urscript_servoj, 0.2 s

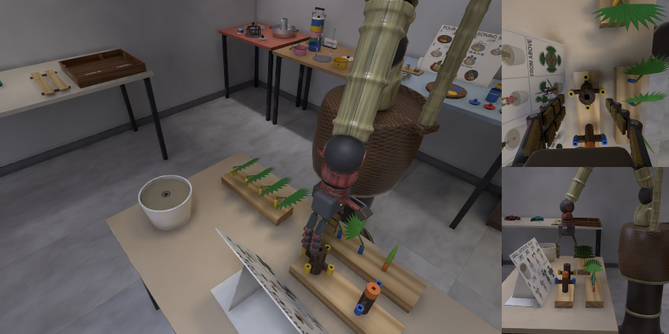R joints -41 25 34 93 0 27 112, 440 354 204, 0 0 -100, -95 -32 -1, 82. Torso joints 318. Camera 797 706 827, -30 -71 -64, -92 39 0
servoj([-0.7103, 0.4293, 0.6016, 1.6305, 0.0029, 0.4687, 1.9520])
rq_move(96)
set_torso([0.318])

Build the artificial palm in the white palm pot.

servoj([-0.7152, 0.4709, 0.6186, 1.6104, -0.0001, 0.4359, 1.9492])
rq_move(134)
